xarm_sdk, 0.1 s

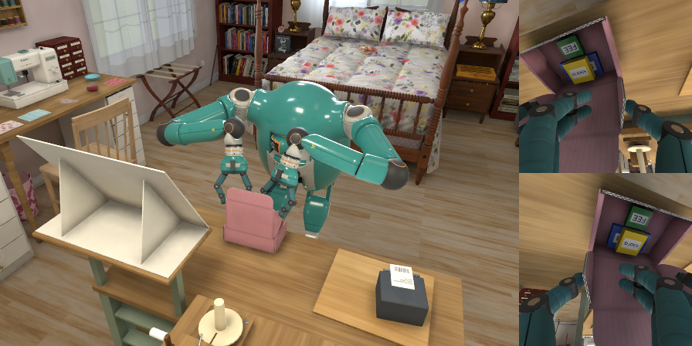R 484 -76 155, 41 17 -90, -35 94 2, 44, tips 0 -35 145, 12 26 146, -12 26 147. L 479 64 157, 41 -15 -90, 33 94 -1, 42, tips 0 33 144, 12 -26 146, -12 -26 146. Base. Camera 1393 394 884, -79 -33 -52, -39 92 1
right.set_servo_cartesian([483.5, -75.5, 155.1, 178.6, 26.2, -160.4])
right.set_gripper_position(294)
right.move_thumb(0.0, -34.7, 145.1)
right.move_index(11.5, 25.8, 146.2)
right.move_middle(-11.5, 26.0, 146.6)
left.set_servo_cartesian([478.6, 63.9, 157.1, -179.6, 25.9, 160.9])
left.set_gripper_position(283)
left.move_thumb(0.0, 32.9, 144.2)
left.move_index(11.5, -25.8, 146.5)
left.move_middle(-11.5, -26.4, 146.4)
base.move(0.0, 0.0, 0.0)

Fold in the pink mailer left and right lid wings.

right.set_servo_cartesian([474.6, -102.1, 165.7, 178.4, 28.9, -149.6])
right.set_gripper_position(255)
right.move_thumb(0.0, -28.2, 145.5)
right.move_index(11.5, 25.6, 146.2)
right.move_middle(-11.5, 26.4, 146.6)
left.set_servo_cartesian([468.7, 89.1, 166.4, -179.8, 28.5, 150.1])
left.set_gripper_position(243)
left.move_thumb(0.0, 27.8, 144.4)
left.move_index(11.5, -25.4, 146.6)
left.move_middle(-11.5, -26.8, 146.3)
base.move(0.0, 0.1, 0.0)
